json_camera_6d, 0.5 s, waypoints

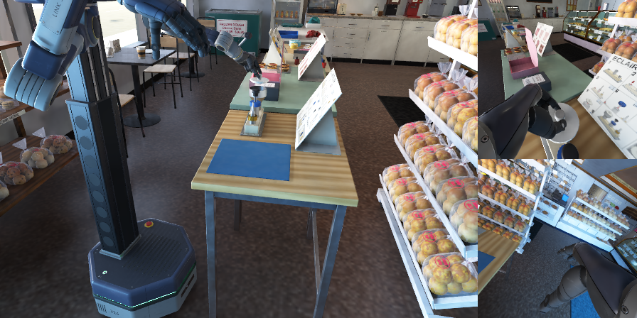R -125 -230 698, 21 78 59, 95 -2 -31, 96, tips 15 -12 123, 21 106 124, 4 106 125, -13 107 122, -28 104 102. L 98 -406 1577, 53 82 20, -36 44 -82, 10, tips 15 -29 124, 15 -62 126, 6 -45 63, -10 -42 56, -22 -41 51. Base. Camera 1460, 2 -88 -48
{"right": {"position": [-0.125, -0.230, 0.698], "rotation": [0.225, -0.627, 0.746, 0.951, -0.024, -0.307], "gripper": 0.096, "thumb": [0.015, -0.012, 0.123], "index": [0.021, 0.106, 0.124], "middle": [0.004, 0.106, 0.125], "ring": [-0.013, 0.107, 0.122], "little": [-0.028, 0.104, 0.102]}, "left": {"position": [0.098, -0.406, 1.577], "rotation": [0.763, -0.366, -0.533, -0.363, 0.440, -0.821], "gripper": 0.010, "thumb": [0.015, -0.029, 0.124], "index": [0.015, -0.062, 0.126], "middle": [0.006, -0.045, 0.063], "ring": [-0.010, -0.042, 0.056], "little": [-0.022, -0.041, 0.051]}, "base": [0.000, 0.000, 0.000]}

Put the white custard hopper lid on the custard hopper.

{"right": {"position": [-0.125, -0.230, 0.698], "rotation": [0.225, -0.627, 0.746, 0.951, -0.024, -0.307], "gripper": 0.096, "thumb": [0.015, -0.012, 0.123], "index": [0.021, 0.106, 0.124], "middle": [0.004, 0.106, 0.125], "ring": [-0.013, 0.107, 0.122], "little": [-0.028, 0.104, 0.102]}, "left": {"position": [0.095, -0.397, 1.633], "rotation": [0.780, -0.388, -0.491, -0.305, 0.449, -0.840], "gripper": 0.000, "thumb": [0.017, -0.041, 0.121], "index": [0.017, -0.050, 0.122], "middle": [0.006, -0.045, 0.063], "ring": [-0.011, -0.042, 0.056], "little": [-0.021, -0.041, 0.052]}, "base": [0.000, 0.000, 0.000]}
